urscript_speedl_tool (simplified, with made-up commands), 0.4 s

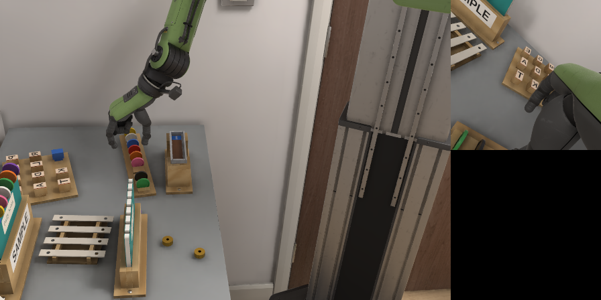R -194 672 1059, 1 100 6, -97 3 -24, 35, tips 15 12 125, 15 82 125, 6 44 74, -10 41 66. Base. Camera 787, 3 54 84, 100 -5 0

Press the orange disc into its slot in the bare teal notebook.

speedl(in_tool([-0.142, -0.029, 0.091, 0.12, 0.02, -0.10]), a=5)
rq_move(161)
set_thumb([0.000, 0.000, 0.000])
set_index([0.000, 0.000, 0.000])
set_middle([0.000, 0.000, 0.000])
set_ring([0.000, 0.000, 0.000])
set_base([0.000, 0.000, 0.000])
